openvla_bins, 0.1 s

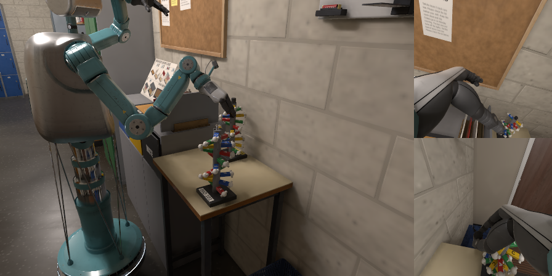R 89 -92 965, 54 69 49, 32 37 -87, 9, tips 16 28 125, 16 60 126, 7 45 65. L -236 -610 1282, 65 71 -28, -61 27 -74, 96, tips 15 12 123, 21 -106 124, 4 -106 125. Base. Camera 595, 0 -92 -38

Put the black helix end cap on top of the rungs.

116 130 116 128 120 125 0 128 128 128 128 128 128 128 128 128 128 128 128 128 128 128 255 128 128 128 128 128 128 128 128 128 128 128 128
